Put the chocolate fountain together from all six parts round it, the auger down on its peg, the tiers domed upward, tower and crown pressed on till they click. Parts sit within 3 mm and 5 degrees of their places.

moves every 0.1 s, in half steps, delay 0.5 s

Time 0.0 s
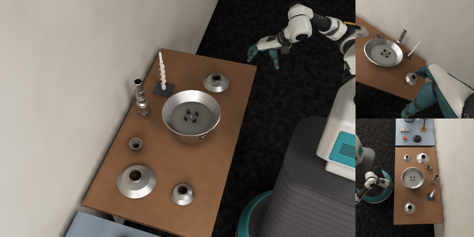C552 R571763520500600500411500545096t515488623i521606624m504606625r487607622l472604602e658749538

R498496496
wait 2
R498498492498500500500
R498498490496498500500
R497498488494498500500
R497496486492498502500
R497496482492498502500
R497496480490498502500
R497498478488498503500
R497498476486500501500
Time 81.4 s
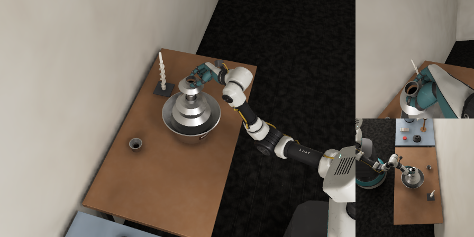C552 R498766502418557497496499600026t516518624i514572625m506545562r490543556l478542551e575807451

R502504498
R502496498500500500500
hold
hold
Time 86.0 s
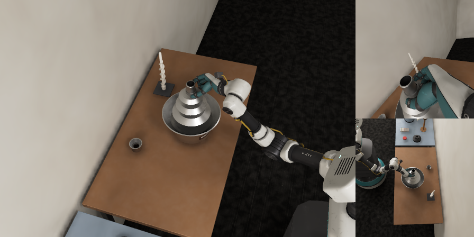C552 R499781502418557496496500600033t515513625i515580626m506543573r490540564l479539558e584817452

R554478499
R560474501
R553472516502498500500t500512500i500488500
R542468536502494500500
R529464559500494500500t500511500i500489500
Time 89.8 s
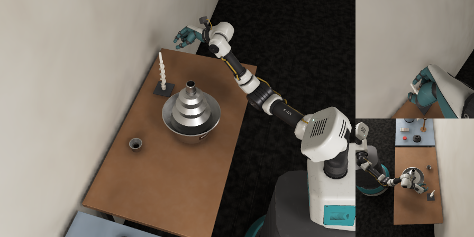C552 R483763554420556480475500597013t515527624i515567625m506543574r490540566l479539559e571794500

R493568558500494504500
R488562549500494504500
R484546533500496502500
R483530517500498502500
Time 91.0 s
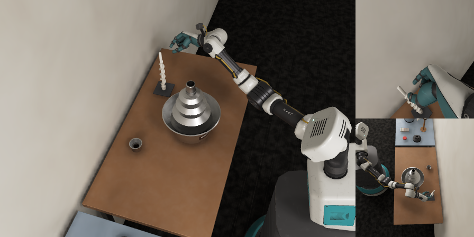C552 R477784570419553475470500595013t515527624i515567625m506543574r490540566l479539559e571793501

R504496496
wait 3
R481500489
R459506482
R449510478
R453510480
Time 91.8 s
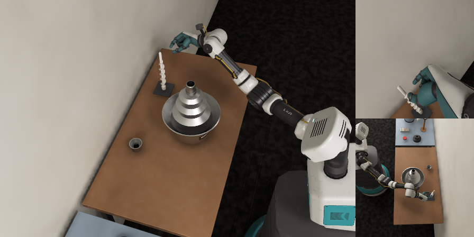C552 R478784570419553475470500596013t515527624i515567625m506543574r490540566l479539559e572793501

R463506484
R475502487502502500500
R490498492
hold
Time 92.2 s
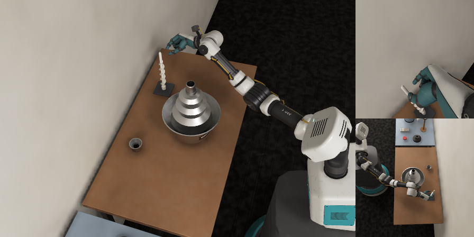C552 R470786567419553475470500595013t515527624i515567625m506543574r490540566l479539559e565791497

R504496496500500500500
hold
hold
hold
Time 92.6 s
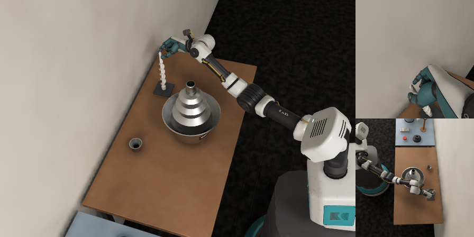C552 R464788566419553476471500596013t515527624i515567625m506543574r490540566l479539559e559788493

Rt500505500i500496500
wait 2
Rt500504500i500496500
Rt500504500i500496500
Ri500496500
Rt500504500i500496500
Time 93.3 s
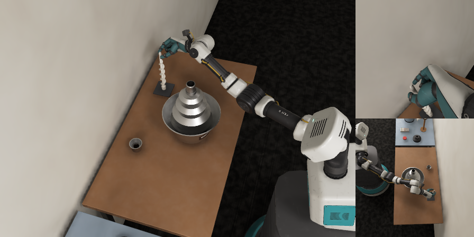C552 R464788565419553475471500596009t515530624i516564625m506543574r490540566l479539559e559788493

Rt500504500i500496500
Rt500501499i500498499
Rt500505498i501494498m500500498r500500498l500500499
Rm500500497r500500497l500500497
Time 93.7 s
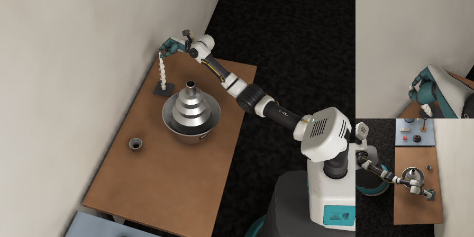C552 R464788565419553475471500596002t515535624i516560625m506543574r490540566l479539559e559788493

Rt501507498
Rm500500497r500500497
Rm500500497r500500497l501501498
Rm500500497l501501498
R504492496m500500497r500500497l501501498
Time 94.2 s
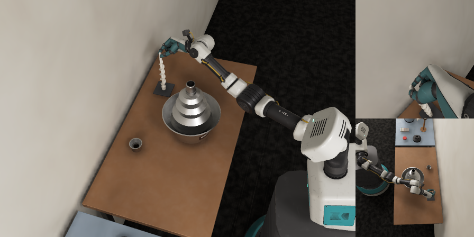C552 R464788566419553475471500596001t515535624i516559625m506543573r490540566l479539559e559788493

R504484496
R504474496i501494498m500500497r500501498l500501498
R504466494500502500500
R506452492500506500500
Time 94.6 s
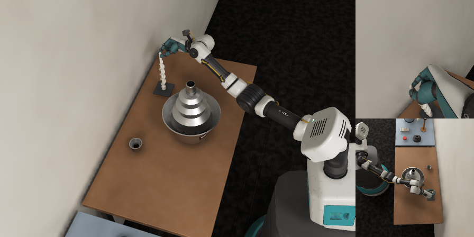C552 R464788566419553475471500596000t515536624i516559625m507543569r490540561l479540555e559788493

R507436488500510500500m500501499r499501499
R511422483500514500500
R515414477500518500500
R519408469500520500500
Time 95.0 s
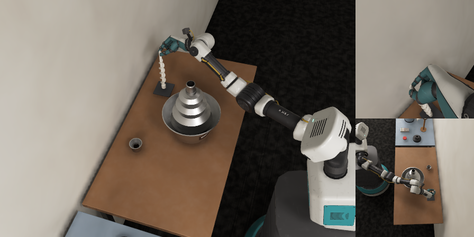C552 R464784565419553476471500596000t515536624i516558625m507544566r490541559l479541553e559785493

R520402463500522500500
R524400457500524500500
R528402451500524500500
R530406447500522500500
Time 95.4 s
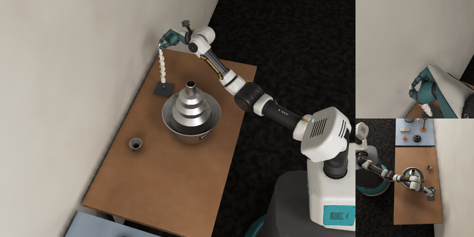C552 R465771564417553483479500598001t515536624i516558625m507544565r490541559l479541553e557783492

R531406442500522500500
R533408438500524500500
R533414436500524500500
R535416430502524500500
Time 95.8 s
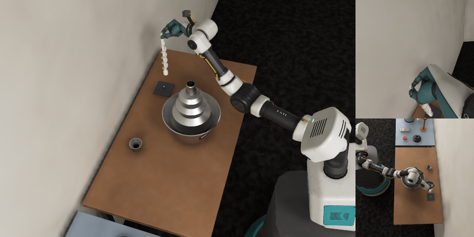C552 R470748555415553499499500600001t515536624i516558625m507545565r490541559l479541553e550779486

R537424426502524498500
R538428422500524498500
R540434418500526500500
R542442414500528500500
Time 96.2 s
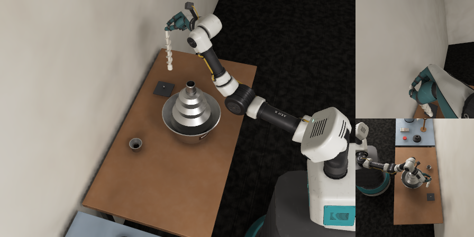C552 R477729543416553514517501599001t515536624i516558625m507545565r490541558l479541553e543770477

R544452410500530498500
R542464412500530498500
R538476416500530498500
R533488428500526500500
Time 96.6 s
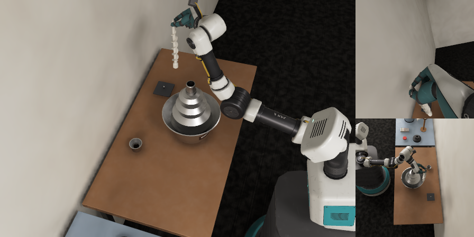C552 R485714528420553530535500594001t515536624i516558625m507545565r490541558l479541553e537761464

R525498443500524500500
R516506459500520498500
R509510476500512498500
R505510488500506498500
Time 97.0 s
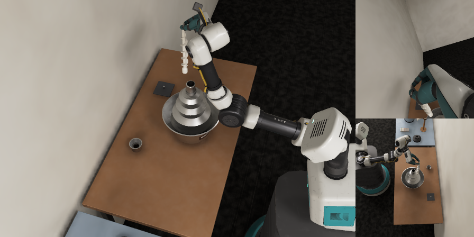C552 R494707510429553547556501583001t515536624i516558625m507545565r490541558l479541553e534756450

R504506494500504498500
R502502496
hold
hold
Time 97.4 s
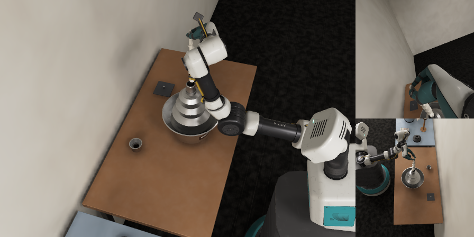C552 R499708501437553557567501574001t515536624i516558625m507545565r490541558l479541553e532758444

hold
hold
hold
hold
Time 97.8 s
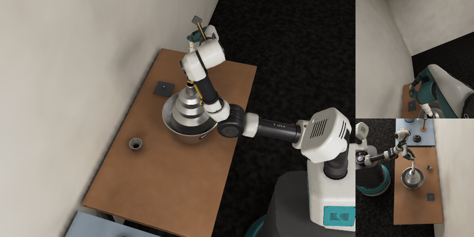C552 R499709501438554558568500573001t515536624i516558625m507545565r490541558l479541553e532759443

hold
hold
R502498496
R500498496
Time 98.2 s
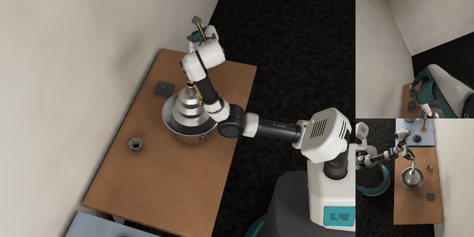C552 R499709501438554558568500573001t515536624i516558625m507545565r490541558l479541553e532759443

R498500496
R496500496
R496502496
R498500496
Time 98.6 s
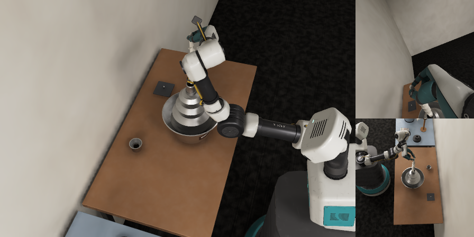C552 R499709501438554558568500573001t515536624i516558625m507545565r490541558l479541553e532759443

R500502496
R502504498
R502506498
R502506498
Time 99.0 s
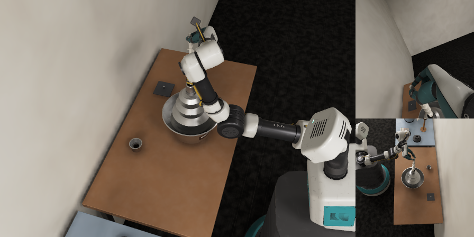C552 R497710501438554558568500573001t515536624i516558625m507545565r490541558l479541553e532760443

R502508498
R504508496
R504506496
R502506498
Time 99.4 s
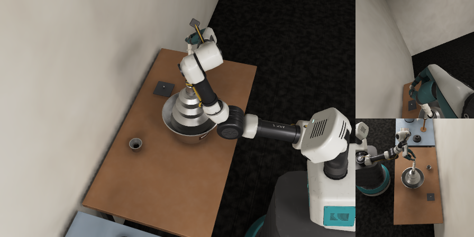C552 R497712501438554558568500573001t515536624i516558625m507545565r490541558l479541553e532761443

R502506498
R504508498
R504508496
R502506498
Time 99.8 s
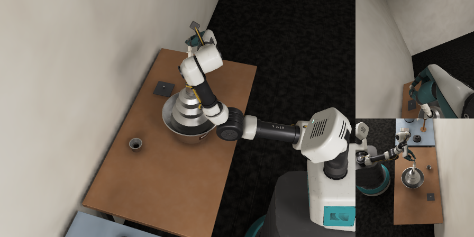C552 R497714501438554558568500573001t515536624i516558625m507545565r490541558l479541553e531764443

R502506498
R504506498
R502508496
R502508496
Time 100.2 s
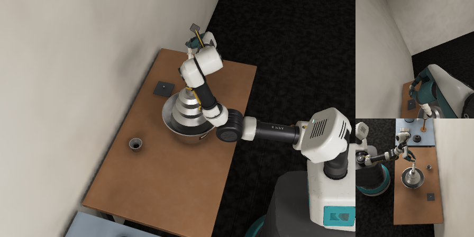C552 R497717501438554558568500573001t515536624i516558625m507545565r490541558l479541553e531766443

R502506498
R504506498
R504506498
R502506496
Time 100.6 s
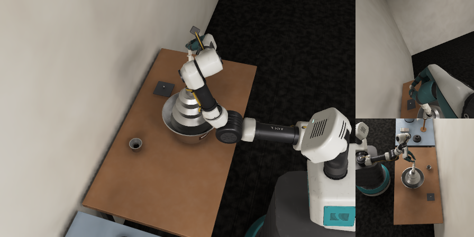C552 R497719501438554558568500573001t515536624i516558625m507545565r490541558l479541553e531769443

R502506496
R502508498
R502508498t502506499
R504506498
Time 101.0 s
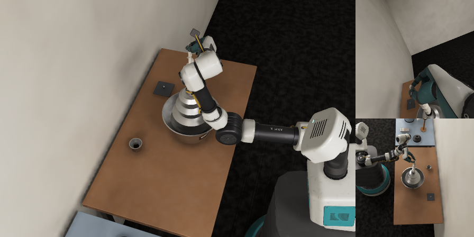C552 R497721501438554558568500573001t515536624i516558625m507545565r490541558l479541553e531771443

R504506496
R502506496
R502504498
R502500498
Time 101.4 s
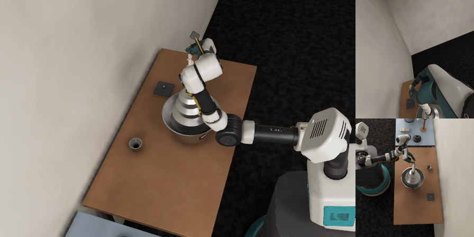C552 R497724501438554558568500573001t515536624i516558625m507545565r490541558l479541553e531773443

hold
hold
R504524496
R504552498
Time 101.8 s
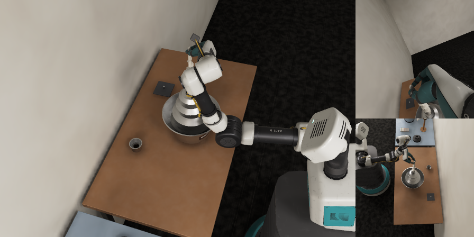C552 R497726501438554558568500573001t516536625i516558625m507545565r490541558l479541553e531775443

R504568498
R504570498
R504574498
R504572498
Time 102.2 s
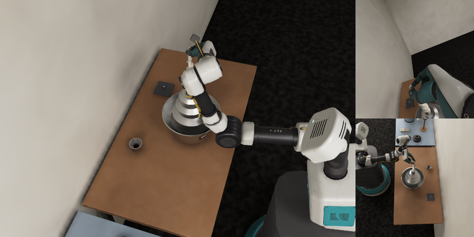C552 R498728501438554558568500573001t516536625i516558625m507545565r490541558l479541553e531778443

R506572498
R506570498
R504556498
R502538496
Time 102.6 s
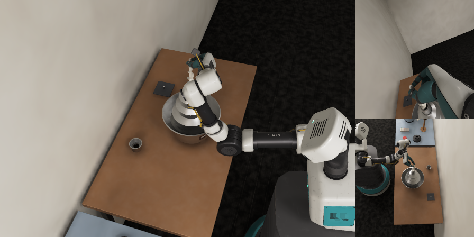C552 R498744501438554558568500573001t516536625i516558625m507545565r490541558l479541553e534793443

R502518496
hold
Rt500507498i501495499
hold
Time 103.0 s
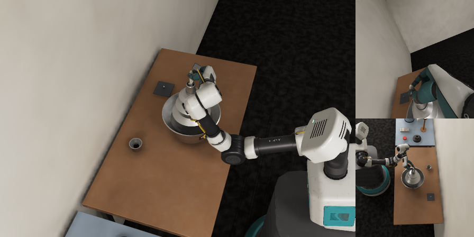C552 R498760501438554557568500573001t516535625i516558625m507545565r490541558l479541553e539807442

hold
hold
R502496498
R502496500
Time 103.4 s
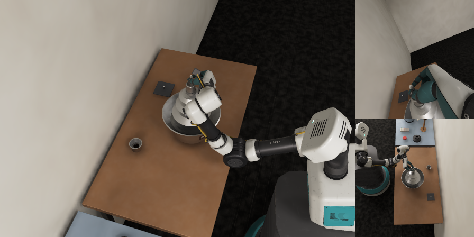C552 R498762501438554558568500573001t516536625i516558625m507545565r490541558l479541553e540809441

hold
hold
hold
R502498496
R502502496
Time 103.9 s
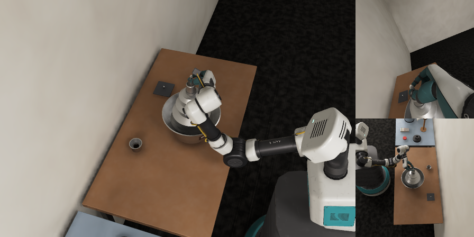C552 R498762501438554558568500573001t516536624i516559626m507545565r490541558l479541553e540809442

R502506498
R502506498
R502506498
R502508498
R502508498
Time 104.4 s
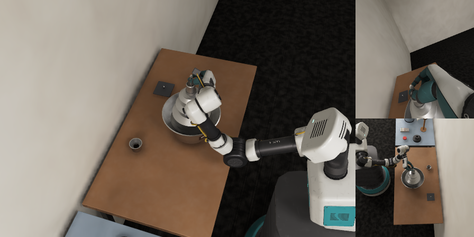C552 R498763501438554558568500573001t516536624i516559626m507545565r490541558l479541553e540810442

R504508498
R504508498
R502506498
R502494498
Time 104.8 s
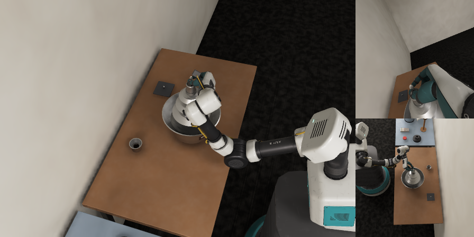C552 R498765501438554558568500573001t516536624i516559626m507545565r490541558l479541553e541812441

hold
hold
hold
hold
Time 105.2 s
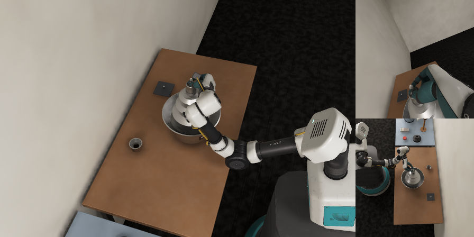C552 R498768501438554558568500573001t516536624i516559626m507545565r490541558l479541553e542813441

hold
hold
R502500500
R504502500
R502496498
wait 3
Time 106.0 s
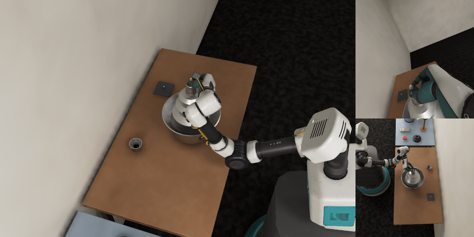C552 R498767501438554557568500573001t515536624i516559626m507545565r490541558l479541553e542813441

hold
hold
Rt500506498
Rt500502499i500498499
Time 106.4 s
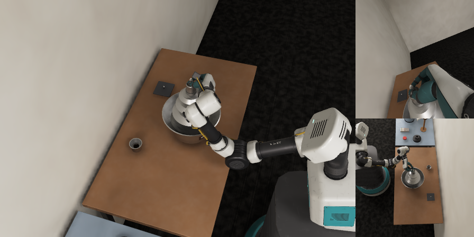C552 R498767501438554558568500573002t515535624i516559625m507545565r490541558l479541553e542813441

Rt500499500i500501500
Rt500497500i500503500
Rt500496500i499505500
Rt500492500i499507500m500500502r500500502l500499502
Rt500494500l501498503
Rm500498505l501497503
Rt500499500m500498505r500500502l501498503
Rm500500503r500500502l500500502
Rm500500502l500500502
Rm499500502r500500502
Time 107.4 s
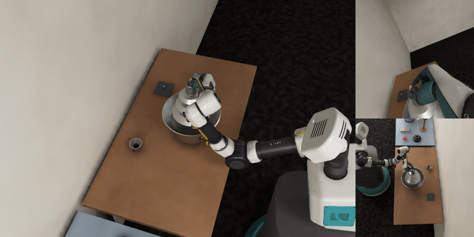C552 R498767501438554558568500573010t515529625i515564625m507545566r490541559l478540554e542813441

Rm499500502r500500502l500500502
Rm500500502r500500502
Rm500501502r500500502
R504496498
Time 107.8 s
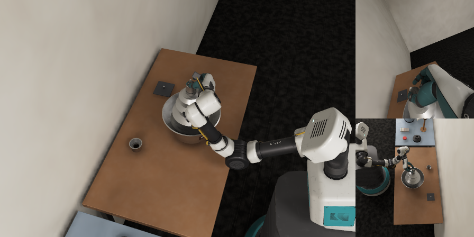C552 R498767501438554558568500573013t515527624i515567626m507543571r490541562l479538557e542813441

R513492487r500499501
R527486475r500499501
R538480464
R542478460t500498500i500502500
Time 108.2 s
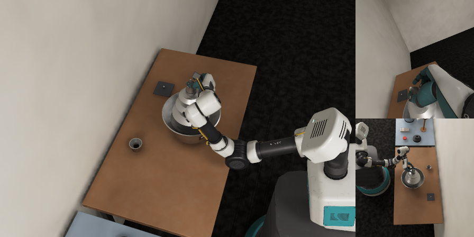C552 R498767501438554558568500573013t515527625i515567626m506543573r490541564l478538559e542813441

R532476460t500486500i500513500
R516476461
R488474461500498500500
R460472460t500496500
